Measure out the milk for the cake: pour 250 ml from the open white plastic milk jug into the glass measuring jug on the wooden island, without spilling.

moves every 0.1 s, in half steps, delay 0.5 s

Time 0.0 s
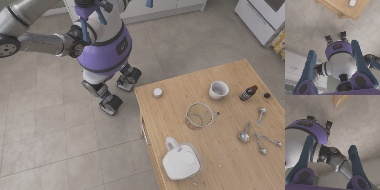C562 R447626389500600500451500413100e383597349 L510609418500600500452500413100e496583492

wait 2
R501500499501502499500
R504500498504508496500
R506502500508512494500
R508502500510516493500e483506503
R513500498512522490500
R516498498518526487500e475510501
R518496495522530485500e470514499
R521494495524534484500e469518498
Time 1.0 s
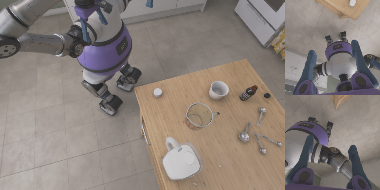C562 R448626389502600502448503415100e382598349 L510609418500600500452500413100e496583492

R524492492528536482500e467522497
R527490489534540482500e465526497
R529486487538544481500e463530495
R532480481541546481500e464534494
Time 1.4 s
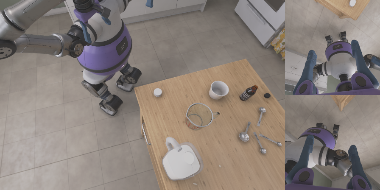C562 R451626388512598513435517426100e378600349 L510609418500600500452500413100e496583492

R533476477546548480500e463538492
R535472472552548480500e464542491
R534466464558548480500e466546490
R533462457563548483500e469550489
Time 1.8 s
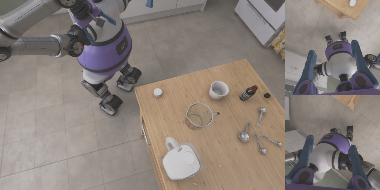C562 R457624386530591529421541455100e370605348 L510609418500600500452500413100e496583492

R533462451568546484500e473552488
R534462444572544483500e476556485
R532462437576542484500e480558484
R528464430580536485500
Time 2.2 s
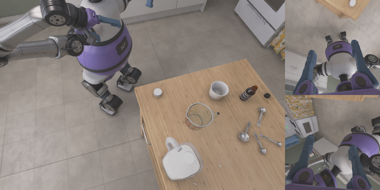C562 R464619381556570544420560505100e363613347 L510609418500600500452500413100e496583492

R528468424582534487500
R528474422585530489500e497554480
R528482422587526489500e504558476
R531494419589522491500e508554477
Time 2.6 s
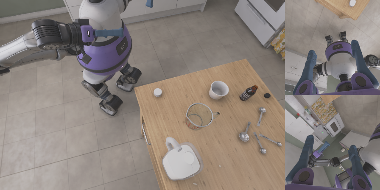C562 R472610369579536549439550562100e357624344 L510609418500600500452500413100e496583492

R533504419588518492500e514550477
R536512424586516494500e519542477
R539522430586512494500e526538475
R541532434585510495500e526536475
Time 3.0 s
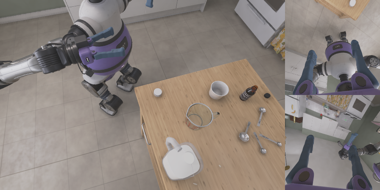C562 R478603352592499539461502592100e355637339 L510609418500600500452500413100e496583492

R544542440582510498500
R545550449576510498500
R544556459572508500500
R543558466569508500500
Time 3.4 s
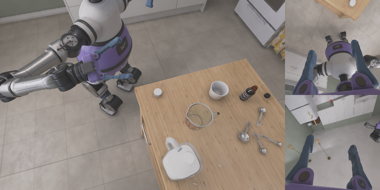C562 R485605335595474517471444578100e358648334 L510609418500600500452500413100e496583492

R543564472565510501500
R541564481558510503500e538506484
R535562484554510502500e536498485 Le500496503
R529560489548512502500e534494488 Le500502500
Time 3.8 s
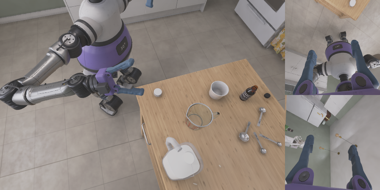C562 R495614322595469492473409533100e366655328 L510609418500600500452500413100e496583492

R525558494544512503500e535494489
R521558492540514505500e531490491 Le500500500
R515554493534514505500e528488494
R511546494530514504500e525486494
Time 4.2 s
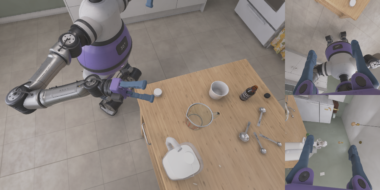C562 R505628317594478473475404489100e374657324 L510609418500600500452500413100e496582492

R507542496526514502500e522488494
R503536497521512501500e520488497
R503532497517512502500e515488495
R501526496514510502500e518488498
